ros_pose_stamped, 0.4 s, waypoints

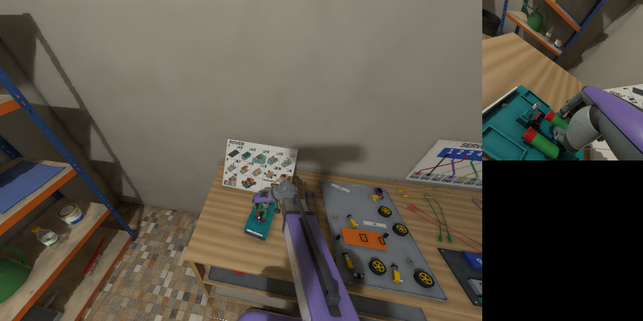R 593 181 878, 3 -1 -100, 24 97 0, 12, tips 14 35 121, 23 62 122, 4 62 123, -8 29 64, -17 31 56. Base. Camera 46 186 1680, 75 13 -65, 17 -99 0
pose: {position: {x: 0.5925, y: 0.1810, z: 0.8778}, orientation: {x: 0.121, y: 0.993, z: -0.002, w: 0.015}}
gripper: {position: 0.0121}
thumb: {thumb_x: 0.0141, thumb_y: 0.0350, thumb_z: 0.1213}
index: {index_x: 0.0233, index_y: 0.0623, index_z: 0.1225}
middle: {middle_x: 0.0041, middle_y: 0.0618, middle_z: 0.1230}
ring: {ring_x: -0.0077, ring_y: 0.0290, ring_z: 0.0639}
little: {little_x: -0.0171, little_y: 0.0312, little_z: 0.0564}
base: {forward: 0.0000, left: 0.0000, turn_left: 0.000}

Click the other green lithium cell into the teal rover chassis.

pose: {position: {x: 0.5860, y: 0.1813, z: 0.8741}, orientation: {x: 0.118, y: 0.991, z: -0.010, w: 0.056}}
gripper: {position: 0.0000}
thumb: {thumb_x: 0.0151, thumb_y: 0.0600, thumb_z: 0.1093}
index: {index_x: 0.0213, index_y: 0.0489, index_z: 0.1188}
middle: {middle_x: 0.0048, middle_y: 0.0452, middle_z: 0.1150}
ring: {ring_x: -0.0080, ring_y: 0.0293, ring_z: 0.0626}
little: {little_x: -0.0165, little_y: 0.0313, little_z: 0.0572}
base: {forward: 0.0000, left: 0.0002, turn_left: 0.000}
